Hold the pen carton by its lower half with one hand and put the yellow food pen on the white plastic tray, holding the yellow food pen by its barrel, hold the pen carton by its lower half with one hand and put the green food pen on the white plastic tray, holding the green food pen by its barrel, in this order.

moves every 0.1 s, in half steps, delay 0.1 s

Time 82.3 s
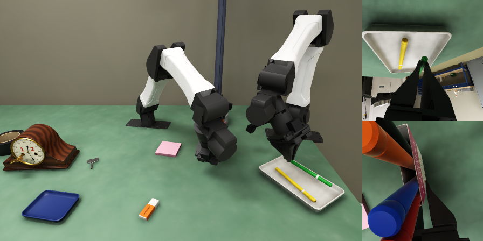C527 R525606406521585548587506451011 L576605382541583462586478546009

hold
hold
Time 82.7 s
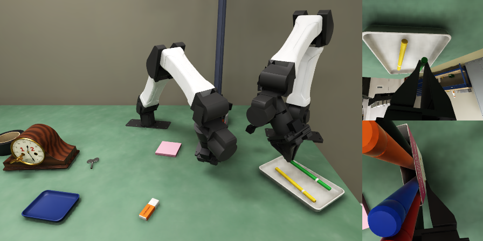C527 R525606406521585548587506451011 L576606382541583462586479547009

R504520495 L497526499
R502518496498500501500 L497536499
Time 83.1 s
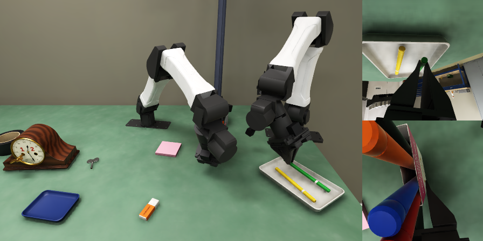C527 R526608406521585548587506451011 L577610383542583463585478548009

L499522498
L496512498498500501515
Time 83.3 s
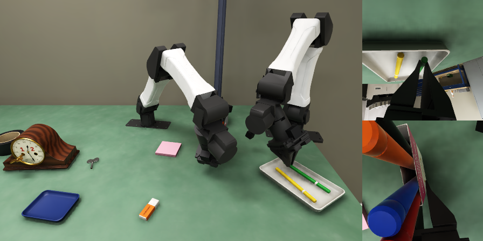C527 R526608406521585548587506451011 L577612383543583463585477548009

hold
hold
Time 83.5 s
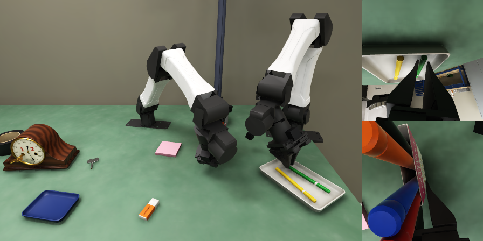C527 R526608406521585548587506451011 L577613383543582463585477547023

L496504498
hold
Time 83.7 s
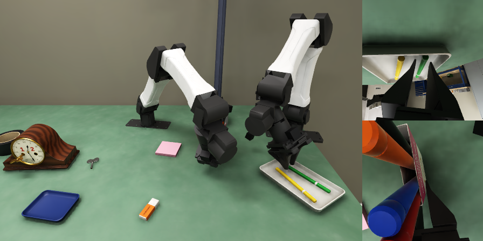C527 R526608406521585548587506451011 L577613383543582463585477548024

hold
R500506500499500503529
hold
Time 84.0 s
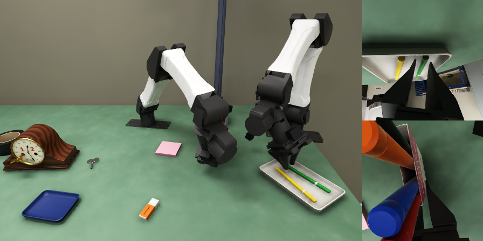C527 R526608406521585548587506451011 L577613383543582463585477548024

hold
hold
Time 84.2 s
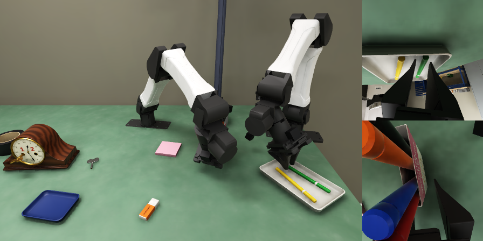C527 R526608406521585548587506451040 L577613383543582463585477548024

L503494505503500498500
L515478514507500493500
R498498494501504502500 L530456530512500489500
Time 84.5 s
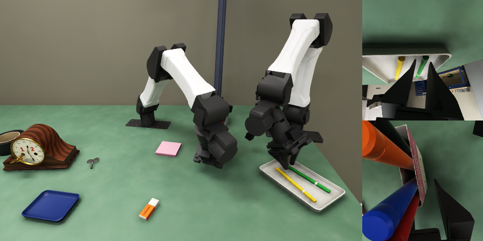C527 R526608406520585548587506451040 L577613383543582463585477548024

R496488491504512502500 L553432549514502488500
R491478480504520502500 L572418567514502488500
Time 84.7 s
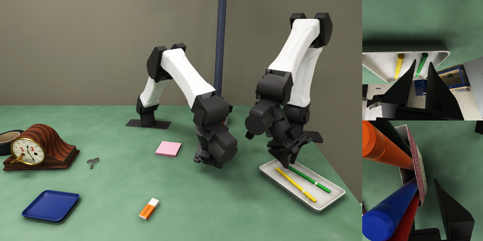C527 R526608406520585548587506451040 L577611384543582463585476547024

R489470469506528501500 L587414579512502489500
R480466456501534497500 L582420575509502492500
